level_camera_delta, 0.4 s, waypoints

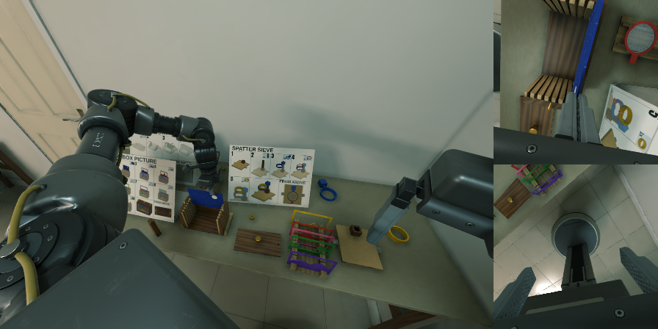R 210 211 83, 0 100 0, 81 0 -58, 110. L -145 587 515, 0 100 0, 21 0 98, 1. Base. Head 36 40. Camera 779, 0 65 76, 100 0 0

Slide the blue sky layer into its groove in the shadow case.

R500500501 L500558500501500500499 B500500500
